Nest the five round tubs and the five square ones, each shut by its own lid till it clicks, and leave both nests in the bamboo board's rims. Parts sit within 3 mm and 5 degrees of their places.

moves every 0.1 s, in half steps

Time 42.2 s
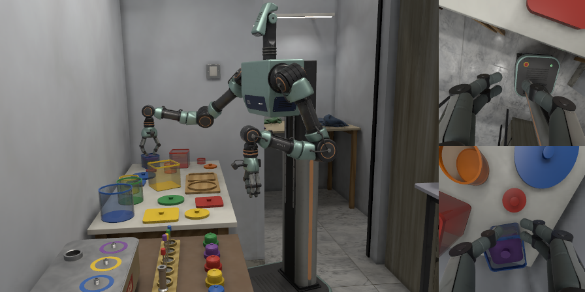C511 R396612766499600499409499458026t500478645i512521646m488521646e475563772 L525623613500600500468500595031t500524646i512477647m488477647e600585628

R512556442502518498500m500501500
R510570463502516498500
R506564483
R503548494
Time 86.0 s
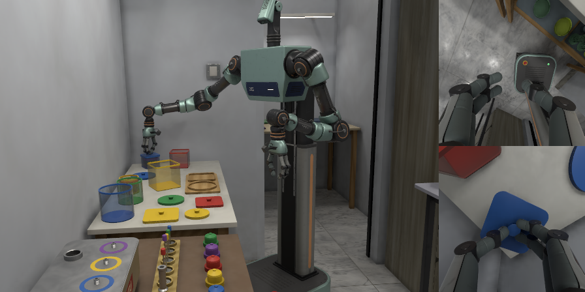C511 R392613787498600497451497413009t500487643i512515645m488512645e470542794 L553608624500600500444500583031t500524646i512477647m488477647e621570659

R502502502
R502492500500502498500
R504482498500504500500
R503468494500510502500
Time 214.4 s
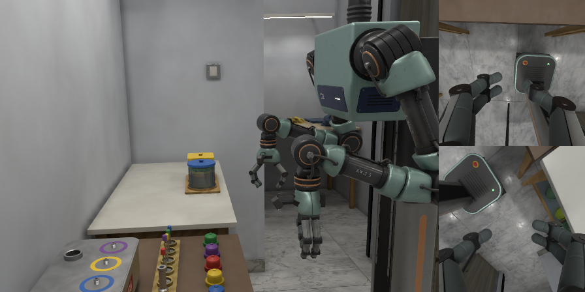C511 R539608586500600500411500546060t500461637i512538639m488538639e614570600 L545608457500600500496500600031t500524646i512477647m488477647e621570451

done
